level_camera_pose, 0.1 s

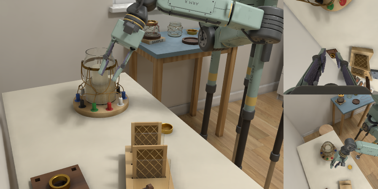R -88 320 792, -43 80 -42, 90 41 -14, 30. Base. Camera 522, 1 44 90, 100 -2 0
R478580448457580458590541486030 B500500500

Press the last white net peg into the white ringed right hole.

R477577447455576454589543485030
